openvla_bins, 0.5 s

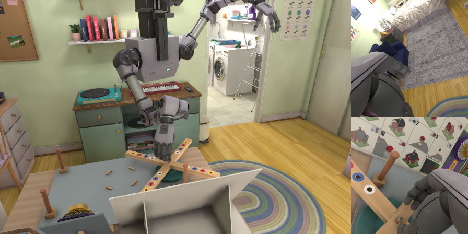R -28 166 1013, 3 90 43, -17 43 -89, 33, tips 15 23 124, 23 71 125, 5 71 125, -13 70 122, -33 70 110. L 479 -472 1264, 3 91 42, -61 -32 73, 96, tips 15 12 123, 26 -105 124, 5 -106 125, -16 -106 122, -40 -102 103. Base. Camera 678, -3 -91 -42

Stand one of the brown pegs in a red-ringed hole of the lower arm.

162 111 60 118 97 115 99 128 128 128 128 127 128 128 128 128 128 128 128 128 128 128 128 128 128 128 128 128 255 128 128 128 128 128 128 128 128 128 128 128 128 128 128 128 128 128 128
